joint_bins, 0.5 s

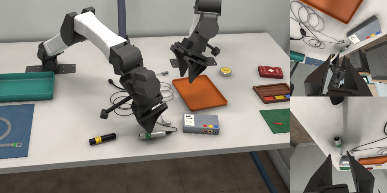R joints 33 53 45 62 65 -59, 494 26 52, 3 52 -86, -99 -8 -8, 46. L joints 15 -1 100 57 66 -47, 377 176 151, 25 -48 -84, 91 41 4, 42. Camera 1312 -139 819, -78 15 -61, 15 99 4

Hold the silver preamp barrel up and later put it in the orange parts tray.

130 130 128 125 128 130 136 128 128 128 128 128 128 143
